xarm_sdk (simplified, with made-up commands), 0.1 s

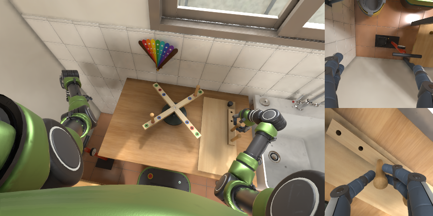R 480 -355 107, 0 0 -100, -75 -66 0, 13, tips 0 -15 145, 12 14 147, -12 16 146. L 442 593 63, 0 0 -100, -100 0 0, 126, tips 0 75 145, 12 -74 147, -12 -74 147. Camera 97 13 908, 46 9 -88, 19 -98 0
right.set_servo_cartesian([480.0, -355.0, 107.3, -180.0, 0.1, -48.6])
right.set_gripper_position(86)
right.move_thumb(0.0, -14.8, 145.4)
right.move_index(11.5, 14.4, 146.7)
right.move_middle(-11.5, 15.6, 146.5)
left.set_servo_cartesian([442.2, 593.1, 63.3, 179.9, -0.1, -90.0])
left.set_gripper_position(850)
left.move_thumb(0.0, 75.2, 145.4)
left.move_index(11.5, -74.1, 146.5)
left.move_middle(-11.5, -74.1, 146.5)

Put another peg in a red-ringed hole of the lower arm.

right.set_servo_cartesian([480.1, -355.5, 108.0, -180.0, 0.1, -49.1])
right.set_gripper_position(28)
right.move_thumb(0.0, -9.8, 145.4)
right.move_index(11.5, 9.4, 146.7)
right.move_middle(-11.5, 10.6, 146.5)
left.set_servo_cartesian([442.4, 593.2, 63.1, 179.9, -0.1, -90.0])
